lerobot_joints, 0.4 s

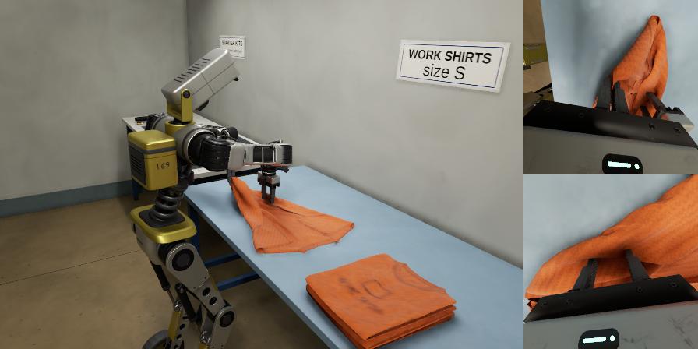R joints 80 -2 -105 60 -92 73 65, 480 42 20, -1 0 -100, -3 -100 0, 50. L joints 69 46 -79 125 74 -94 -20, 346 147 109, 3 0 -100, 99 -12 3, 4. Torso joints 419. Base. Camera -541 -1208 724, 58 74 -34, 79 -61 2
{"right_j1.pos": 79.8, "right_j2.pos": -1.7, "right_j3.pos": -104.7, "right_j4.pos": 60.3, "right_j5.pos": -91.7, "right_j6.pos": 72.9, "right_j7.pos": 65.5, "right_grip.pos": 46, "left_j1.pos": 69.3, "left_j2.pos": 46.2, "left_j3.pos": -78.9, "left_j4.pos": 125.2, "left_j5.pos": 74.5, "left_j6.pos": -94.3, "left_j7.pos": -20.1, "left_grip.pos": 4, "t1.pos": 418.8, "forward.pos": 0.0, "left.pos": 0.0, "turn_left.pos": 0.0}

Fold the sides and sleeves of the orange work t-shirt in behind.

{"right_j1.pos": 79.4, "right_j2.pos": -1.9, "right_j3.pos": -104.9, "right_j4.pos": 59.8, "right_j5.pos": -91.9, "right_j6.pos": 72.7, "right_j7.pos": 65.3, "right_grip.pos": 46, "left_j1.pos": 66.4, "left_j2.pos": 48.8, "left_j3.pos": -80.8, "left_j4.pos": 129.7, "left_j5.pos": 68.9, "left_j6.pos": -91.9, "left_j7.pos": -17.9, "left_grip.pos": 0, "t1.pos": 418.6, "forward.pos": 0.0, "left.pos": 0.0, "turn_left.pos": 0.0}
